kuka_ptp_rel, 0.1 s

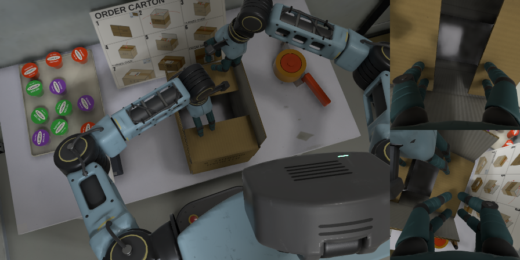R joints 59 35 -64 95 75 -81 36, 499 -74 322, 5 34 -94, 96 25 14, 9, tips 19 -13 131, 19 13 131, -19 12 131, -19 -14 131. L joints 60 21 -85 98 62 -87 82, 403 16 235, 0 -2 -100, -100 -10 0, 107, tips 19 60 132, 19 -63 131, -19 -61 132, -19 63 131. Torso joints 869. Base. Camera 96 128 1250, 24 -8 -97, -33 -94 0

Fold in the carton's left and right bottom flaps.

R: PTP_REL {A1 -3.48, A2 6.81, A3 2.25, A4 5.84, A5 2.88, A6 6.78, A7 -6.37}
R: GRIP(9.8)
L: PTP_REL {A1 0.08, A2 -0.09, A3 0.05, A4 0.04, A5 0.06, A6 -0.14, A7 0.09}
L: GRIP(105.0)
L: SET_middle({middle_x 0.0, middle_y -1.3, middle_z -0.9})
SET_torso({t1 -1.3})
